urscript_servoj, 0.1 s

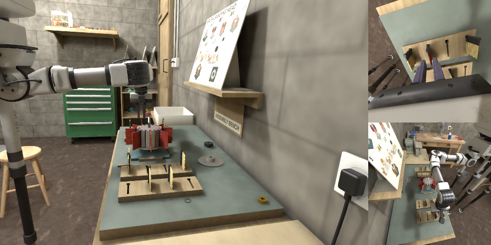R joints -2 96 -91 93 -84 88 1, 603 411 122, 0 1 -100, 100 6 0, 17. Torso joints 616. Base. Camera 632 -762 377, 17 96 -24, 99 -16 3
servoj([-0.0349, 1.6711, -1.5939, 1.6166, -1.4692, 1.5377, 0.0190])
rq_move(215)
set_torso([0.616])
set_base([0.000, 0.000, 0.0000])

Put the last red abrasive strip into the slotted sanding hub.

servoj([-0.0327, 1.6572, -1.6085, 1.6180, -1.4838, 1.5234, 0.0189])
